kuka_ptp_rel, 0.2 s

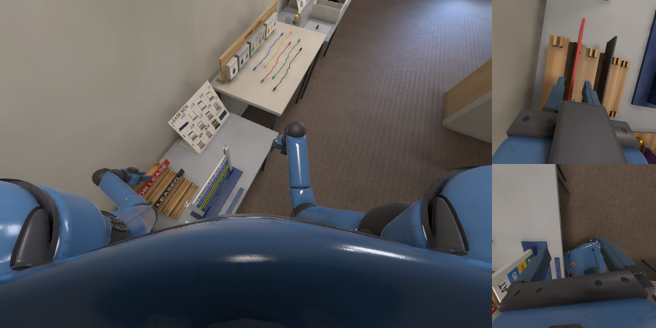R joints -2 7 104 1 -103 -157, 502 -198 305, 14 2 -99, -35 -93 -7, 94. L joints 54 20 61 25 -79 -87, 438 547 184, 37 -21 -90, -48 -87 0, 36. Torso joints 835. Base. Camera 92 -1 1039, 43 -1 -90, -3 -100 0

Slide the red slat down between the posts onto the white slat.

R: PTP_REL {A1 -0.11, A2 0.07, A3 -0.10, A4 -0.06, A5 0.00, A6 0.09}
L: PTP_REL {A1 0.00, A2 0.23, A3 -0.51, A4 0.02, A5 0.21, A6 -0.11}
